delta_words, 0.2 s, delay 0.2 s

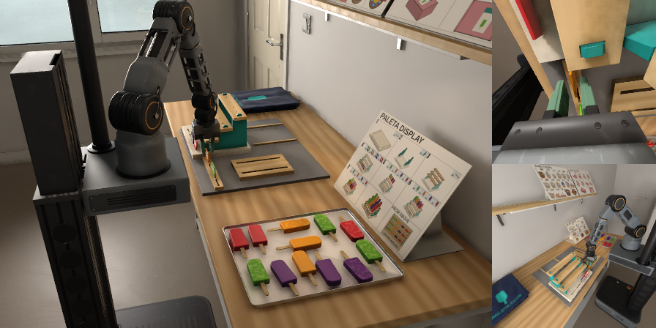R -152 702 1521, 0 100 0, 97 0 26, 22. Base. Camera 775, -1 45 89, 100 1 0

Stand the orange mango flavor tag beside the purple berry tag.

R down 18 tipaway 0 B500500500
